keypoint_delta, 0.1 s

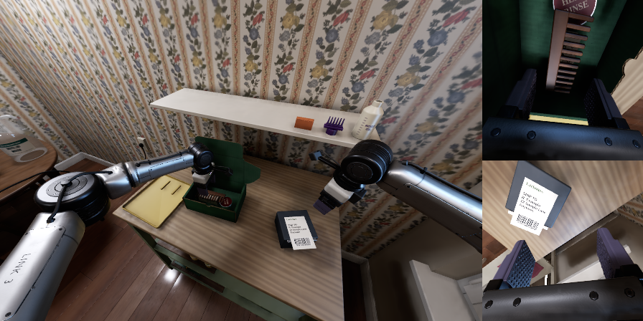R 258 393 286, -2 98 18, 74 -11 67, 80. L -144 533 449, 1 100 0, -29 1 -96, 62. Base. Camera 634, 0 65 76, 100 0 0

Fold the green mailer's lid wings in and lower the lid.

R453503522506501497487496514 L473461504504504489515496521 B500500500
